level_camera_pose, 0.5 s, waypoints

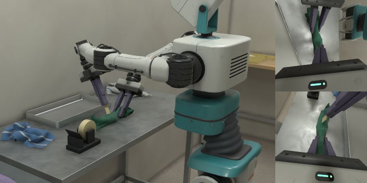R -71 604 1689, -36 79 -51, -83 -2 56, 27. L -129 531 1633, 39 88 -26, 73 -47 -49, 2. Base. Camera 1446, 1 28 96, 100 -3 0
R482651672464579449417498556027 L468633658539588474573453451002 B500500500

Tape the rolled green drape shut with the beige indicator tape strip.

R483649672451577460419477554023 L468630658538589475574455450000
